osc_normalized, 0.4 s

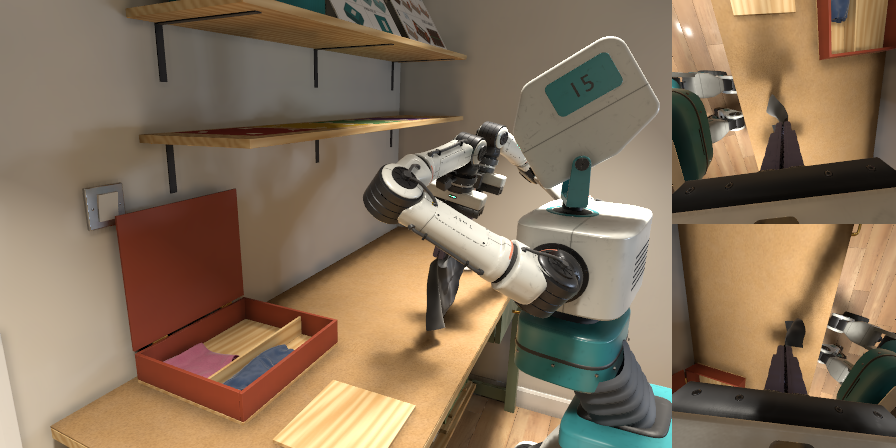R 362 -103 258, 21 12 -97, -96 -16 -22, 2. L 332 81 244, 24 -4 -97, 96 16 23, 2. Base. Camera -179 1092 596, 62 -75 -25, -77 -63 -1

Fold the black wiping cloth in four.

[-0.039, -0.007, -0.066, -0.003, 0.024, 0.013, 0.95, -0.033, -0.001, -0.085, -0.004, 0.028, -0.001, 0.94, 0.000, 0.000, 0.000]
